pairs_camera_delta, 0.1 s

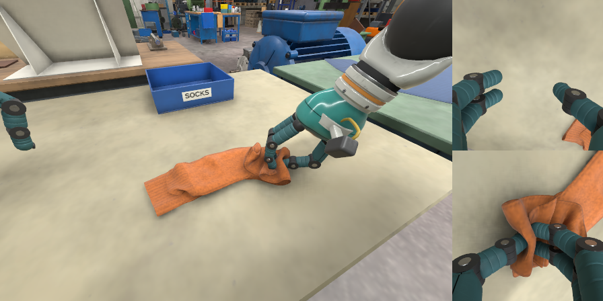R 102 22 309, -40 60 70, -88 -47 -10, 1, tips 0 -8 142, 12 11 145, -12 11 145. L -310 6 205, 0 74 67, 59 -54 60, 54, tips 0 36 145, 12 -35 147, -12 -35 147. Base. Head -28 42. Camera 243, 0 -74 -67

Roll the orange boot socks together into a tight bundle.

R: position x=+0 y=+1 z=+1 rotation rx=+0.0 ry=+0.3 rz=-0.3 grip=-1 thumb thumb_x=+0 thumb_y=+22 thumb_z=-13 index index_x=+0 index_y=-19 index_z=-9 middle middle_x=+0 middle_y=-20 middle_z=-10 | L: position x=+0 y=+0 z=+0 thumb thumb_x=+0 thumb_y=+0 thumb_z=+0 index index_x=+0 index_y=+0 index_z=+0 middle middle_x=+0 middle_y=+0 middle_z=+0 | base forward=+0 left=+0 turn_left=+0.0
